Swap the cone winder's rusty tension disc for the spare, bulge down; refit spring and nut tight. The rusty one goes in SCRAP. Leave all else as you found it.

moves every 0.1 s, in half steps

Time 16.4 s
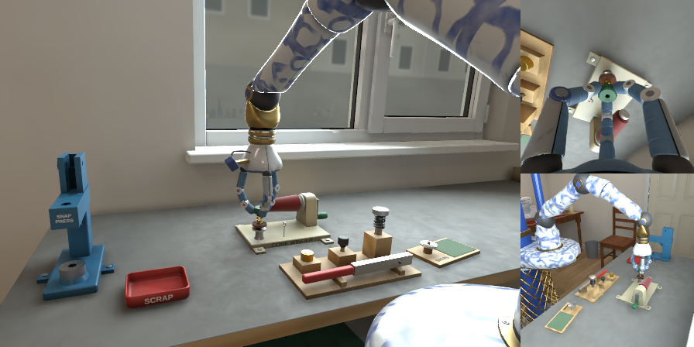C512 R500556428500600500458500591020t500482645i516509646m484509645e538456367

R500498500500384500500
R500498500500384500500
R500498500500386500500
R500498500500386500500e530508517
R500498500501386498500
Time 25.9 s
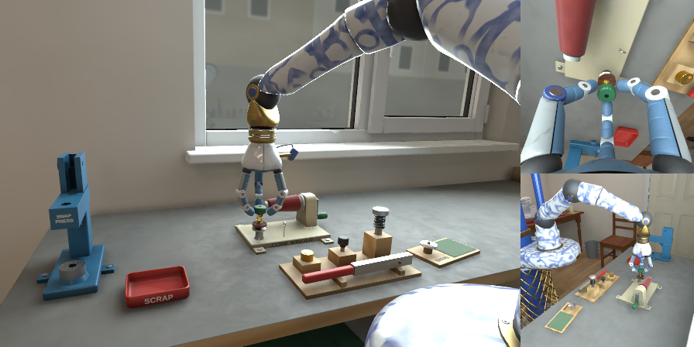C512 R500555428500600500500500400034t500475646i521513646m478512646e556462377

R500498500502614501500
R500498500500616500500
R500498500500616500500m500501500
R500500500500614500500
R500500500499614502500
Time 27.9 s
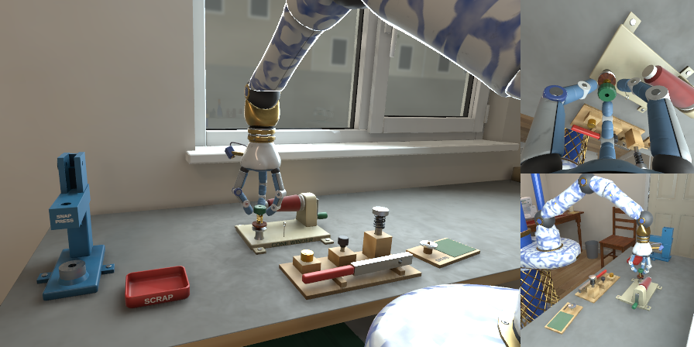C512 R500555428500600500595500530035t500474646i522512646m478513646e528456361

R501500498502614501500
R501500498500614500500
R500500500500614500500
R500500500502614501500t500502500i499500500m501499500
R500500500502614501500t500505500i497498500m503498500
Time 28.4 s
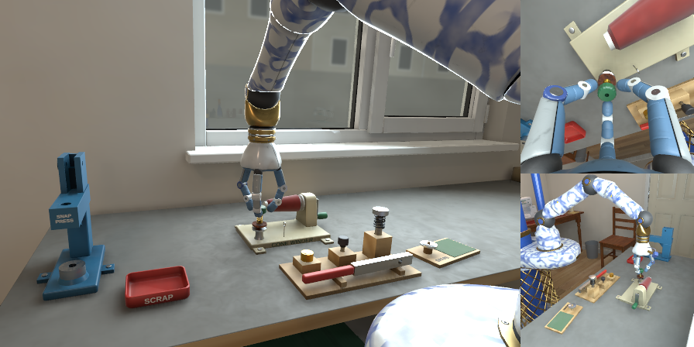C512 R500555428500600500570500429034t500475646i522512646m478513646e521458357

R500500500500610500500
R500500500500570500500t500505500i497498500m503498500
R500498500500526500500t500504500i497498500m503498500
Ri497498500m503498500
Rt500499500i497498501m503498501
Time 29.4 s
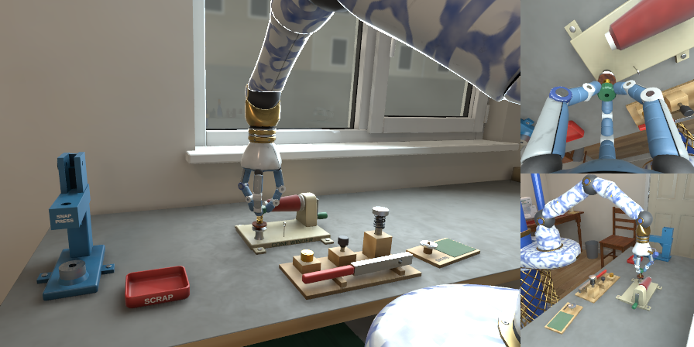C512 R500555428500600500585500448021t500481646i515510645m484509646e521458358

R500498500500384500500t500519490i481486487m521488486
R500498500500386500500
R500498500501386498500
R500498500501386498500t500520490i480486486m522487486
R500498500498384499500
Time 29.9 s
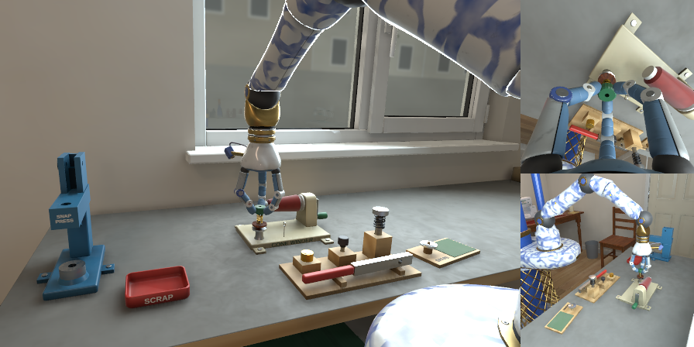C512 R500555428500600500585500552020t500482646i515510645m484509645e528456361

R500498500498384499500
R501498498500386500500e532494516
R501498498500386500500
R500498500498386499500t500519490i480484486
R500498500498386499500
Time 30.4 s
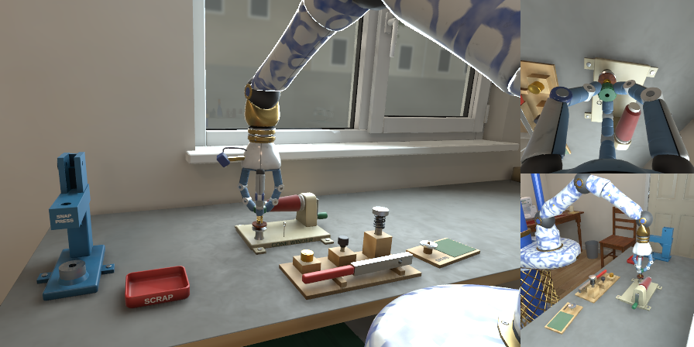C512 R500555428500600500492500600020t500482646i515510645m484510645e536455365

R501498498500384500500
R501498498500386500500
R501498498500386500500
R501498498500386500500
R501498498500384500500
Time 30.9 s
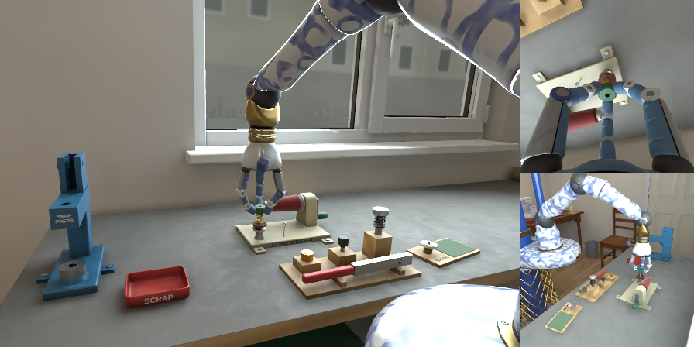C512 R500555428500600500407500538020t500482646i515510645m484510646e543456369

R501500498499384497500
R501500498499386497500
R503498499500386500500i481484487m521486486
R503498499500386500500
R501500498500386500500
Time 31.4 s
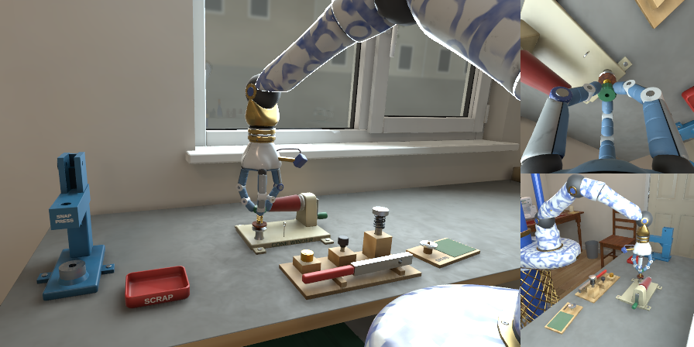C512 R500555428500600500425500434020t500482646i515509645m484510646e549458373

R501500498500386500500
R503500499500386500500e528516516
R502500501500384500500
R502500501500384500500t500515493i484487490m517489489
R500500500500386500500t500506498i494494497m507495497
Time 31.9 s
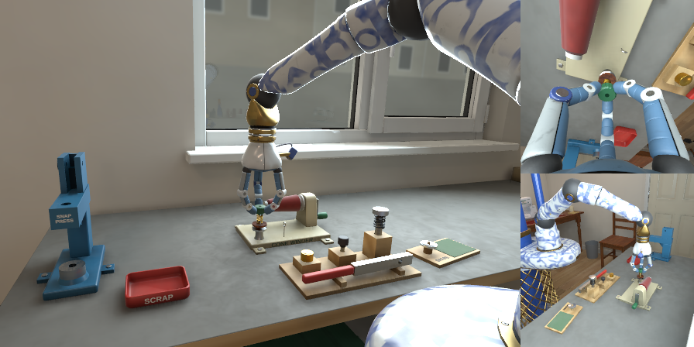C512 R500555428500600500525500403021t500482646i515509645m484510646e556462377

R500500500500392500500t500499500i501500500m499500500
R500500500500430500500t500499500i501501500m499501500
R500500500500474500500t500498500i501501500m499501500
Rt500498500i502500500m499501500
Rt500496500i503501500m497502500
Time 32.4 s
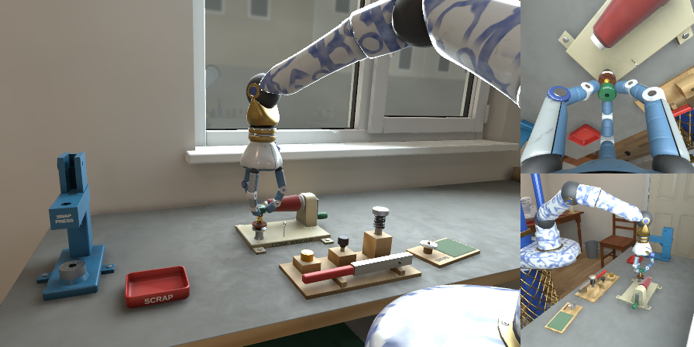C512 R500555428500600500563500422027t500479646i518511646m482511646e558464378

Rt500497499i504501499
R501500498500518500500i503501500
R501500498500562500500t500498500m498501500
R500500500500596500500i502501501
R500500500500608500500
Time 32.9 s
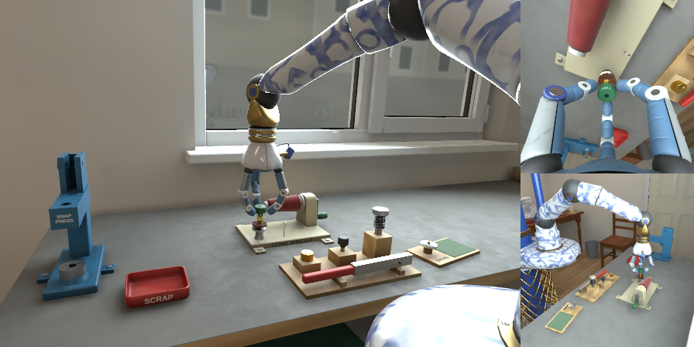C512 R500555428500600500515500401034t500475646i521512646m478513646e556462377

R500498500500610500500e484488491
R500498500500610500500
R500498500500610500500
R498498499500610500500m499500500
R500500500500610500500
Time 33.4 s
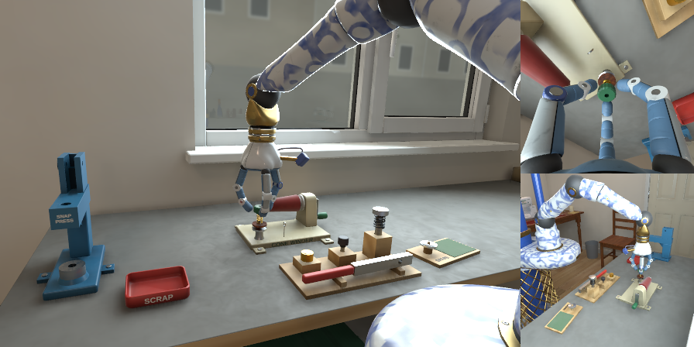C512 R500555427500600500428500430035t500475646i522513646m478513646e551459374

R500500500500610500500
R500500500500610500500
R500498500500610500500
R500498500500610500500
R500500500500610500500
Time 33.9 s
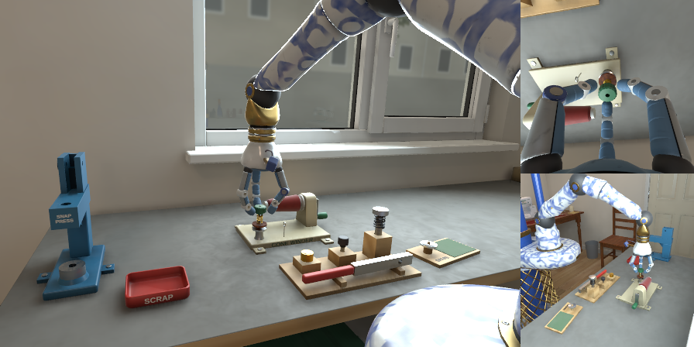C512 R500555428500600500408500538035t500475646i522513646m477513646e544456370

R500500500500610500500
R500498500502610501500
R500498500502610501500
R500500500500610500500
R502500501500610500500
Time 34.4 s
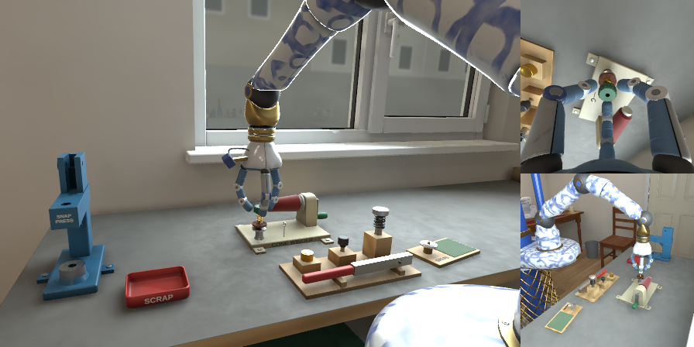C512 R500555428500600500489500599035t500475646i522513646m477513646e537455366

R500500500502610501500
R500498500502610501500
R500500500500610500500
R500500500500610500500
R500498500502610501500e483500488
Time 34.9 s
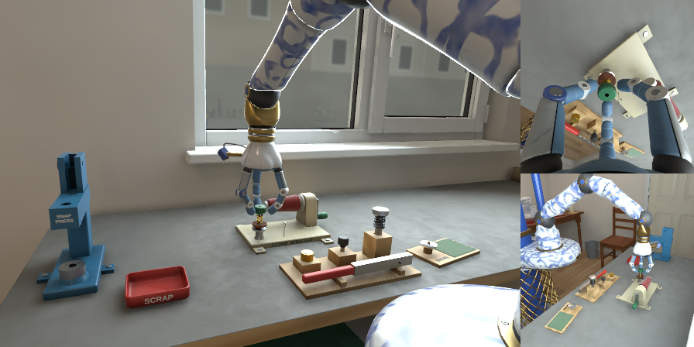C512 R500555428500600500574500567035t500475646i522513646m477513646e530456362

R501498498502610501500
R501500498500610500500
R498500499500610500500
R500500500502610501500
R500500500502610501500t500503500i497498500m503498500
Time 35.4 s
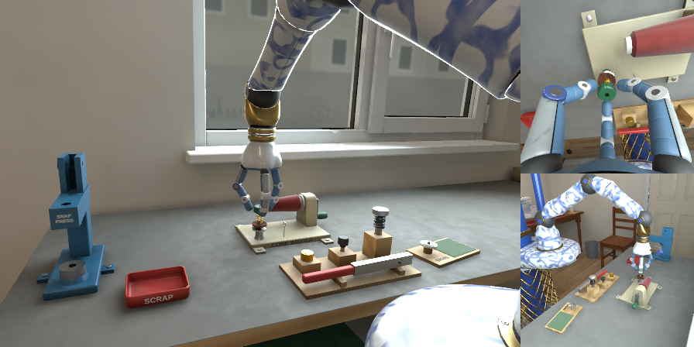C512 R500555428500600500591500458035t500475646i522513646m477513646e524457359

R500500500500610500500t500504500i496498500m504498500
R500500500500592500500
R500500500500550500500t500504500i496498500m504498500
Rt500504500i496498500m504498500
hold
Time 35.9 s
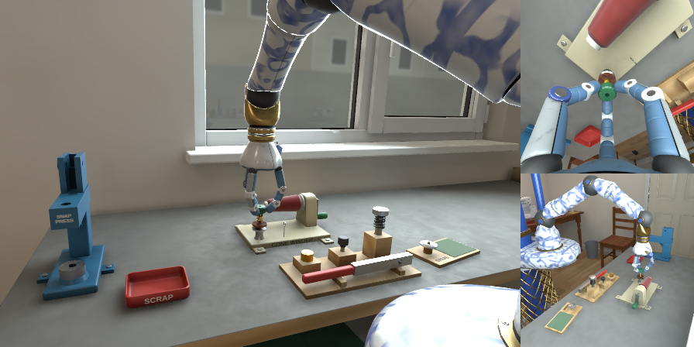C512 R500555428500600500556500417025t500480646i517510647m482510647e520459357

Rt500505497i493495496m508496496
R501500498500482500500t500513493i483490490m517490490
R500500500500438500500t500518490i477486485m523487485
R500498500500404500500t500519490i477486485m523487485
R500498500500392500500m523487485
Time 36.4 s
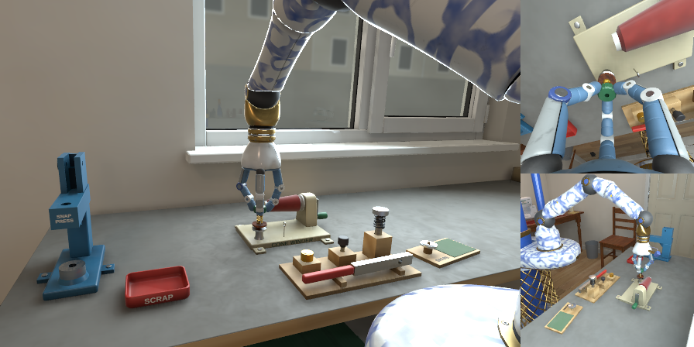C512 R500555428500600500590500456020t500481645i515510645m484509645e522458358

R500498500500390500500i478485485
R500496500500390500500
R500498500500390500500
R500498500498390499500
R501498498498390499500
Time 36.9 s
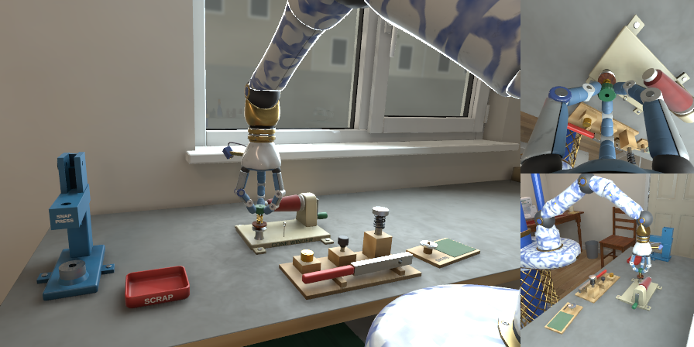C512 R500555428500600500582500557020t500482645i515510645m484509645e529456362

R501498498500388500500
R501498498500390500500
R501498498498390499500
R501498498498390499500
R501498498500390500500
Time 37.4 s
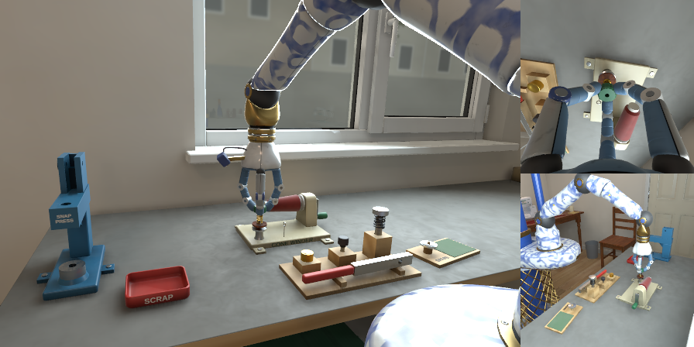C512 R500555428500600500490500600020t500482645i515510645m484509645e535455365

R501498498500390500500i479484485
R501498498498390499500
R501498498498390499500
R501498498500390500500
R503498499500390500500e530504517
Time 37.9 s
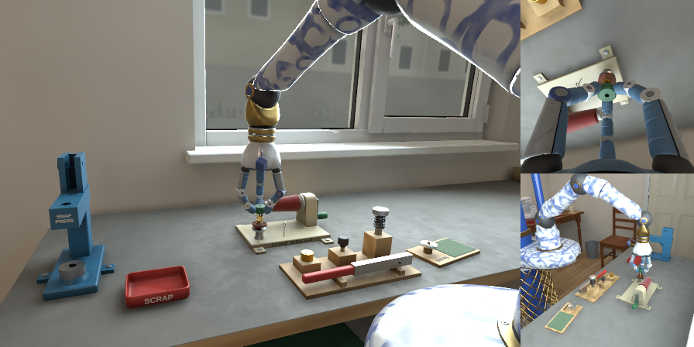C512 R500555428500600500408500540020t500482645i515510645m484509645e542456369

R503498499500390500500
R503498499500390500500
R503498499501390498500
R503498499501390498500
R503498499500390500500
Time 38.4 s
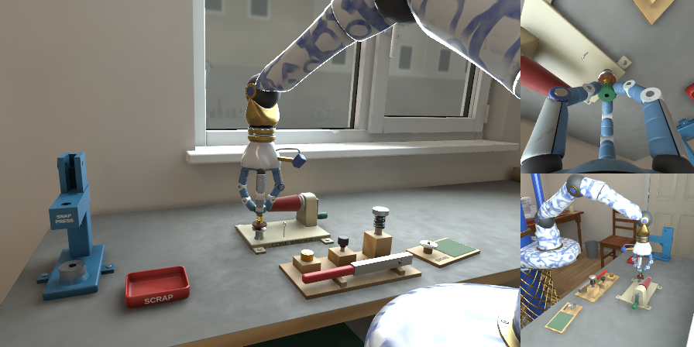C512 R500555428500600500420500440020t500482645i515510645m484509645e549458373

R502498501500390500500
R502498501500390500500i479483485m522486485
R502498501500390500500
R500496500500390500500
R500494500501390498500
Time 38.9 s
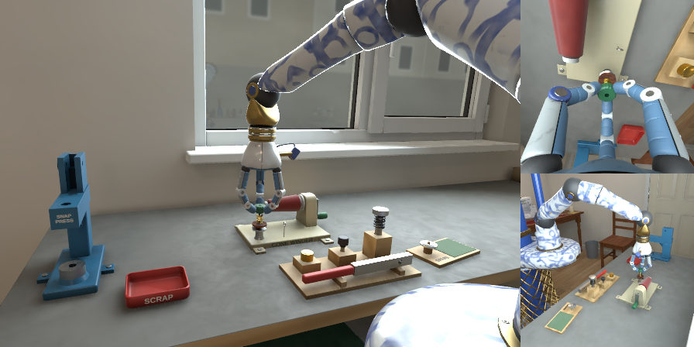C512 R500554428500600500513500401020t500481645i515509645m484509645e555461376

R503494499500390500500e525518513
R501496498500406500500
R500498500500450500500
hold
hold
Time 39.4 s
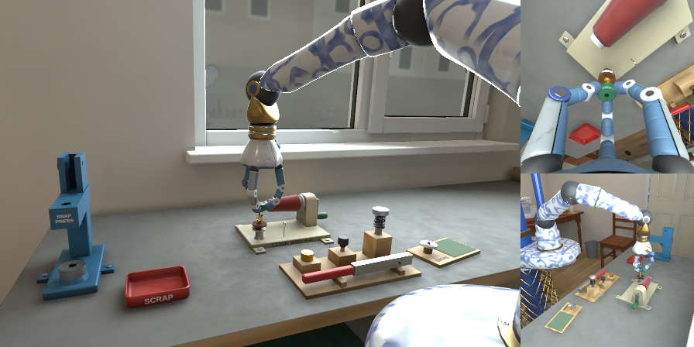C512 R500554428500600500562500422020t500481645i515509645m484509645e558464378

R500500500500500500500
hold
hold
R500486500
R496474494
R478472475
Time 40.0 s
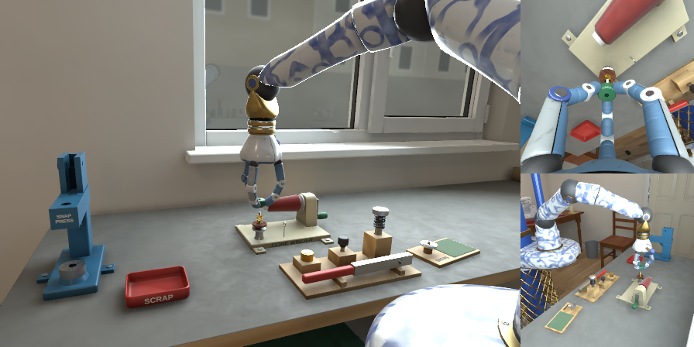C512 R499550426500600500562500422020t500481645i515509645m485509645e558463378

R458476456500502500500m521486486
R445490441
R441512435
R447544445
R461572459499502502500
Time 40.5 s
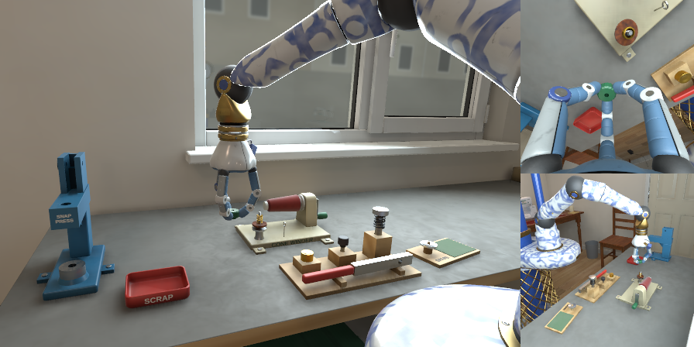C512 R485555411500600500562500421020t500481645i515509645m484509645e551460374

R478584475
R490580487500502500500
R496560494
R500542500
R502526501i479483484m521485486
